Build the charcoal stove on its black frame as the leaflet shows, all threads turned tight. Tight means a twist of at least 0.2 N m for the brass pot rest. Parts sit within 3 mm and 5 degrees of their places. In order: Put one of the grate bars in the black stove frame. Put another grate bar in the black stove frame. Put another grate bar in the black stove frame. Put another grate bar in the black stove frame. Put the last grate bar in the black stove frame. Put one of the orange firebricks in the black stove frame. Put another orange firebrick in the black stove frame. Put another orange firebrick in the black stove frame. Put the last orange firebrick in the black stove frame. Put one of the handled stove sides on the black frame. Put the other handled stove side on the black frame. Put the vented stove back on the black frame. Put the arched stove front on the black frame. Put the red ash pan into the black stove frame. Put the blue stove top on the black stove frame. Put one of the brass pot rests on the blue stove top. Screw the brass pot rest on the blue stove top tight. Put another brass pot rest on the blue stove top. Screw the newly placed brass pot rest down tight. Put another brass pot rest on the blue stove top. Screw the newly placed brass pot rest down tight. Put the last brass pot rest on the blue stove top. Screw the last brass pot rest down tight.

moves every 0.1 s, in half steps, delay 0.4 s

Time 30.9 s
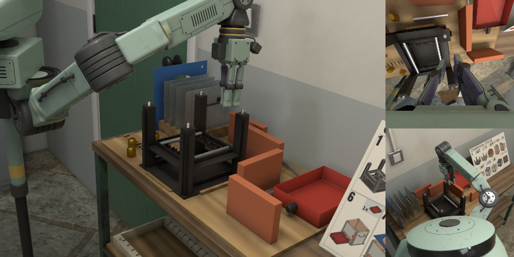C523 R527588508499599484550486414017e459556467

R600552503512488497500
R597552512512488497500
R587552514510490497500
R573548513508492499500
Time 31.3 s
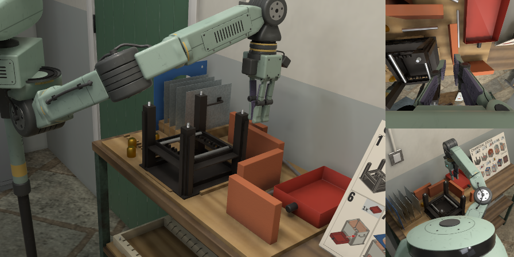C523 R546595501499599490555492417017e468563471

R547542509
R522534505502496498500
R508520501
hold
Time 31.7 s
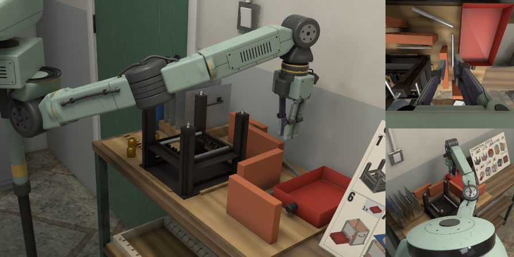C523 R565606503499600498561499420017e480572484

hold
R500500500
hold
hold
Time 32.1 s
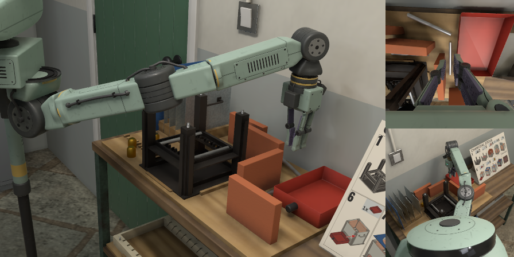C523 R569612504499600500562501422017e484576490

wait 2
Re494484502
Re490472505
Re491468509
Re493472509
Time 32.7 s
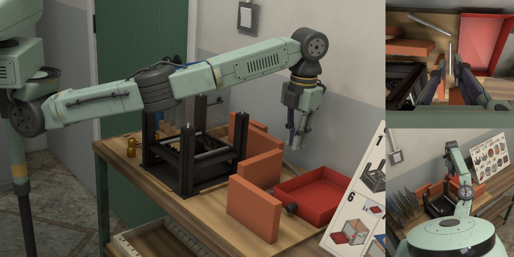C523 R569612504499600500562500422017e484576490

Re493474511
Re493476513
Re493476515
Re493476516
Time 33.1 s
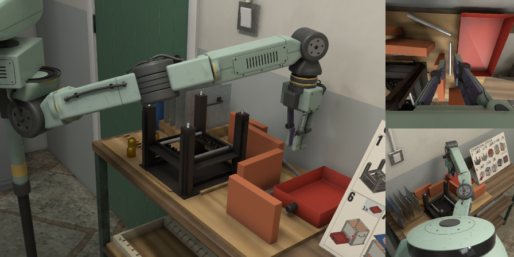C523 R569612504499600500562500422017e483571491

hold
hold
hold
R500526498
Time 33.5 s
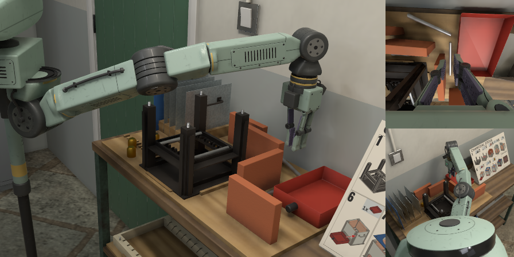C523 R569612504499600500562500422017e481566494

R498552498502500502500e500520472
R498574498e503534462
R500582498502500502500e504534466
R498578500502500502500
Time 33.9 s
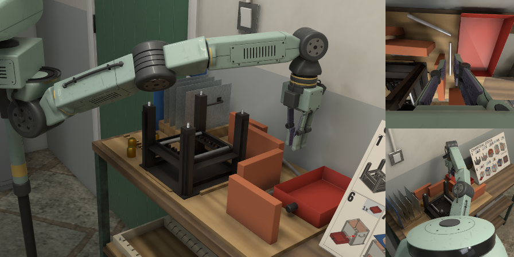C523 R569612504499600500562500422017e481565495

R498568498502500502500
R500554498
R500538498
R500528500
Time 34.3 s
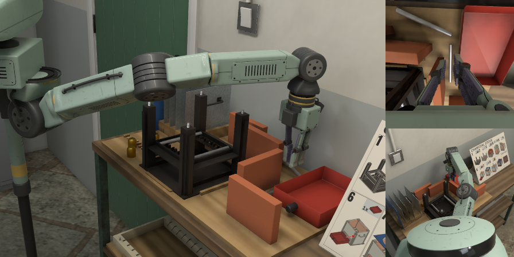C523 R569625504498600501562502422017e481570488

R500524498
R500518498
hold
hold
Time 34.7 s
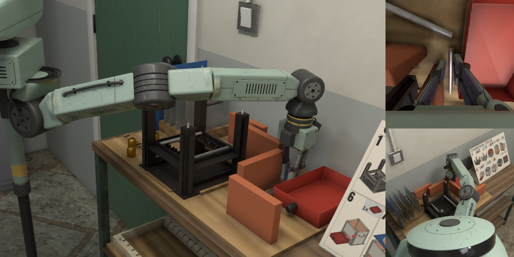C523 R569637504497600502562503422017e482574486

R502502498502500500483
hold
hold
hold
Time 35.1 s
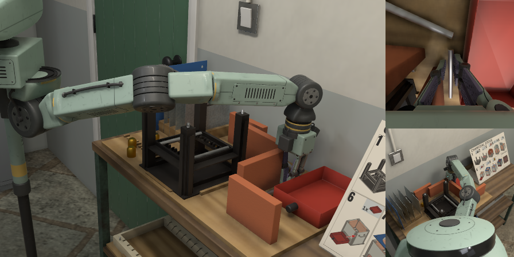C523 R569640504497600502562503422016e482575485

hold
hold
hold
hold
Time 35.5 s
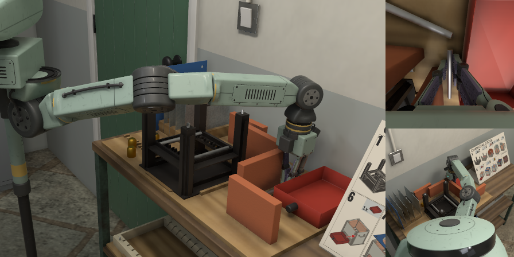C523 R569640503498600502562503422011e482575484

hold
hold
R500472500
R502442500
